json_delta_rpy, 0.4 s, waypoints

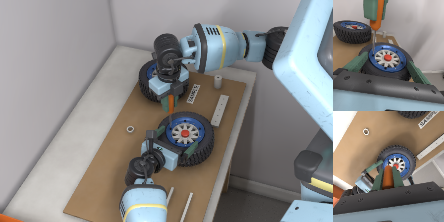R 587 -13 189, 0 1 -100, -21 -98 -1, 22. L 537 15 98, 10 -96 -27, -99 -10 0, 110. Base. Camera 43 627 1078, 45 -51 -74, -78 -63 -4

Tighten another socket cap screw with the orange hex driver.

{"right": {"position": {"x": -0.1, "y": 0.1, "z": -6.3}, "rotation": {"roll": 0.0, "pitch": 0.0, "yaw": 34.7}, "grip": 0.11}, "left": {"position": {"x": -0.6, "y": 0.0, "z": -5.0}, "rotation": {"roll": 0.6, "pitch": 0.5, "yaw": -0.1}}, "base": {"forward": -0.1, "left": -0.1, "turn_left": 0.0}}
